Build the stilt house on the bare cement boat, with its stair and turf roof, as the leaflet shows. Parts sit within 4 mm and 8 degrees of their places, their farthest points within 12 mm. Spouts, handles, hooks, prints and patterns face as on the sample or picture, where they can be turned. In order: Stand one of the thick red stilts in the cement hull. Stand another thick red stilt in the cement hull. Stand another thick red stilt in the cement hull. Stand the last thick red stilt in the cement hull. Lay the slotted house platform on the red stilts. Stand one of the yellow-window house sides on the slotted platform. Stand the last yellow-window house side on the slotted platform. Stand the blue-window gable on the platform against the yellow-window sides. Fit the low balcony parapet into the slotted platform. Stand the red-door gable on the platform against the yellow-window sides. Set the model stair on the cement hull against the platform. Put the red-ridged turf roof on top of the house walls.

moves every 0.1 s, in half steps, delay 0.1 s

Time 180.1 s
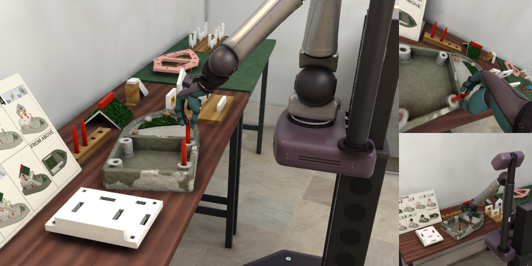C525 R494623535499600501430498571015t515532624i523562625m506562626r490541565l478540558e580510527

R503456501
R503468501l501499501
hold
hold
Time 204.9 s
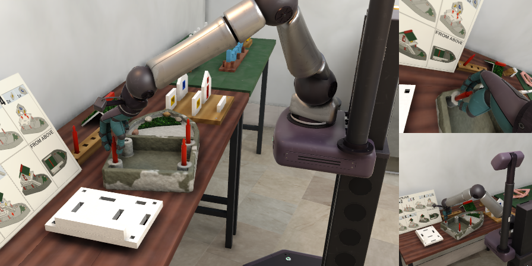C525 R445631505499600498430501571027t515526624i524568625m506568625r490541561l478540555e544534495

Rr500500503l500500503
Rr500500502l500500502
Rr500500502
hold
Rr500500501l501500501
Rr500500501
hold
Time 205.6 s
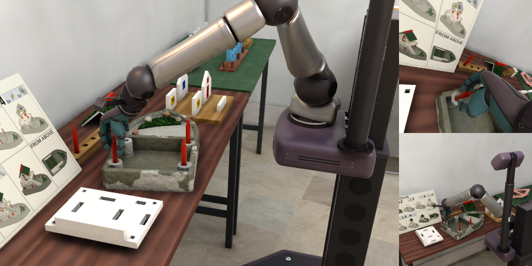C525 R445631505499600498430501571027t515526624i524568625m506568625r490540566l479539559e544534495

hold
R501484502
R501466502
R503442501
R503428501t500497500i500503500m501503500
R503426501
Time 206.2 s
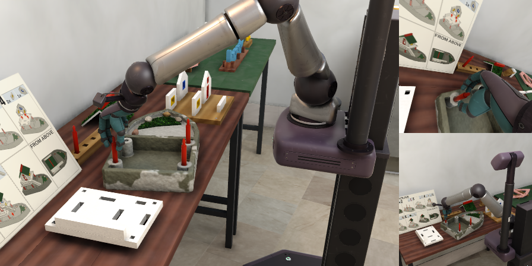C525 R445626505499600498430501571028t515526624i524568625m506568625r490540566l479539559e546531497

R498436505
R486452514
R472468526
R452482541
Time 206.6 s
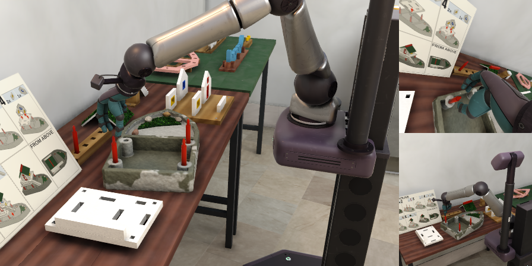C525 R444616506499600498430501571033t515523624i524571625m507571625r490540566l479539559e547529500

R436492554502500499500
R418500570
R407506579
R401510585
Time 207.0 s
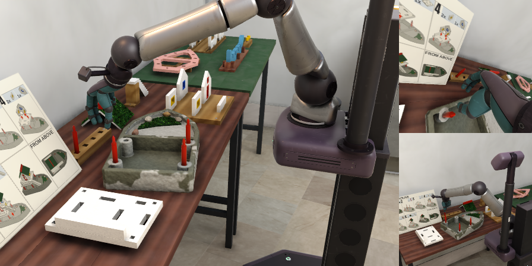C525 R433615514500600499430501571033t515523624i524571625m507571625r490540566l479539559e537533503

R401514585502500499500
R409516580
R420520569
R437522553501500502500
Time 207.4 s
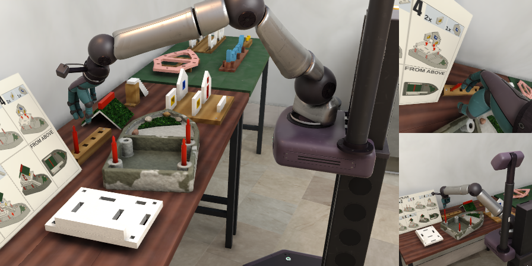C525 R418617527501600500430501571033t515523624i524571625m507571625r490540566l479539559e523542510

R456524539
R475518523
hold
hold
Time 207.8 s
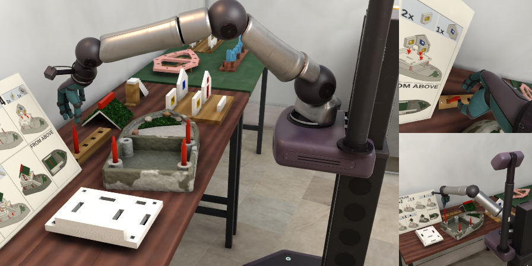C525 R410621533500600500430500571033t515523624i524571625m507571625r490540566l479539559e518547513

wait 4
R503496503
hold
hold
R504516500t501502500i499499500m500499500
